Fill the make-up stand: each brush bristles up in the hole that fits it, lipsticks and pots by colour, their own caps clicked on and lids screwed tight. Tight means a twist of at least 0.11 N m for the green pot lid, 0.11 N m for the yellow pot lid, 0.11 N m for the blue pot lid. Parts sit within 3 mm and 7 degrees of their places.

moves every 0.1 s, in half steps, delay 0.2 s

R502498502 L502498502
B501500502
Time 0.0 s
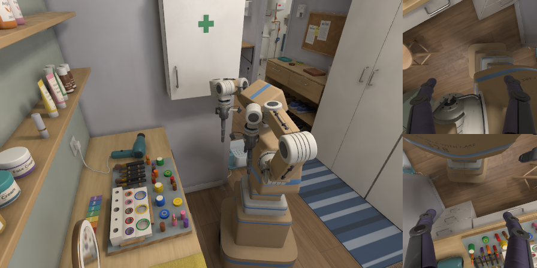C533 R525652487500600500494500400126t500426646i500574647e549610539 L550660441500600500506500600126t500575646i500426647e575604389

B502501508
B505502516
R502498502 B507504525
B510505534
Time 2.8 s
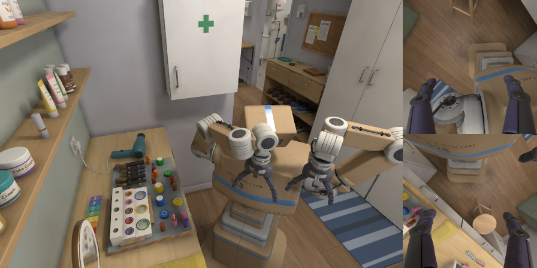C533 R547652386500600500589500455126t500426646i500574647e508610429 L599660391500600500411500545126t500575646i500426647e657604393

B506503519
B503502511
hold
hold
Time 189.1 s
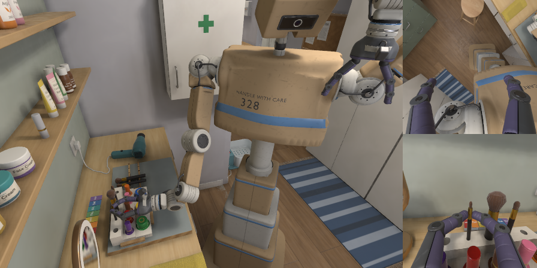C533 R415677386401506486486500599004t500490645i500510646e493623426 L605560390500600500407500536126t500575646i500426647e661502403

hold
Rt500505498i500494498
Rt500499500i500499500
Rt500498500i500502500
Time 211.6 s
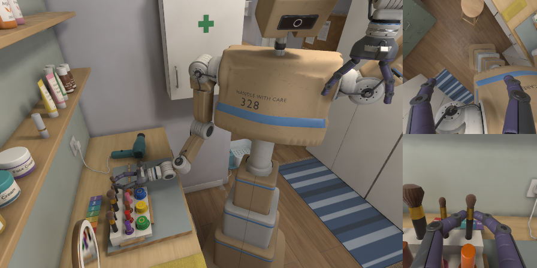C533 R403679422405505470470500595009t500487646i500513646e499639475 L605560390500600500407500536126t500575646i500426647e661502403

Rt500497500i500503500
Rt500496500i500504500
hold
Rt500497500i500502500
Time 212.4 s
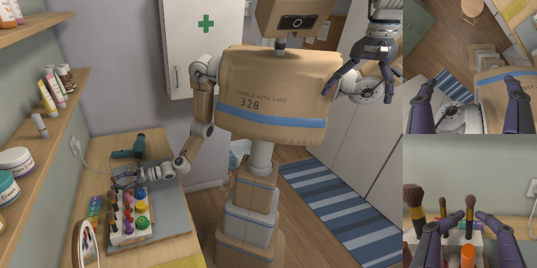C533 R403679422405505470470500595019t500482646i500518647e499639475 L604561390500600500407500536126t500575646i500426647e661502403

R517496507
R536494512t500494500i500506500e520498523
R556488519t500482500i500518500e534494537
R567478523t500481500i500519500e548490543
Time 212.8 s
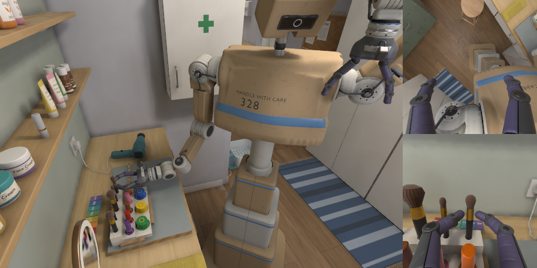C533 R404678422405505470470500595020t500481646i500518647e500639475 L604560390500600500407500536126t500575646i500426647e661502403

R571468525t500487500
R564466522
R550468518
R530476511
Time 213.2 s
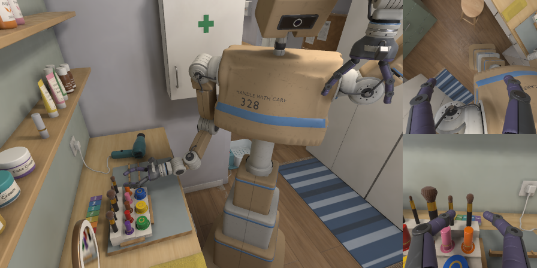C533 R417675426405506470470500595056t500463646i500535647e509637484 L605560390500600500407500536126t500575646i500426647e661502403

R515486506
R505494503
hold
hold
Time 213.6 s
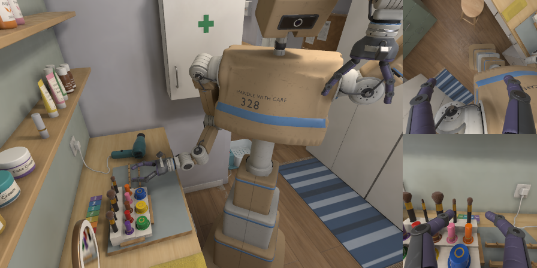C533 R424670428405506470470500595059t500462646i500538647e515635489 L605561390500600500407500536126t500575646i500426647e661502403

hold
hold
hold
hold
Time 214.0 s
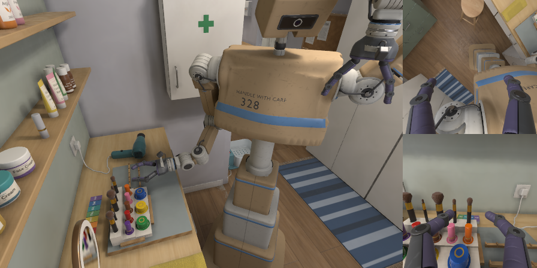C533 R424670428405505470470500595059t500462646i500538647e515635489 L605561390500600500407500536126t500575646i500426647e661502403

hold
hold
hold
hold
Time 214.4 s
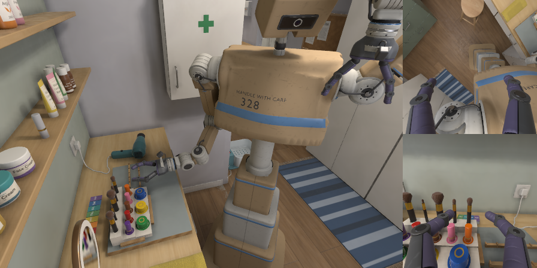C533 R424670428405505470470500595059t500462646i500538647e515635489 L605561390500600500407500536126t500575646i500426647e661502403

done
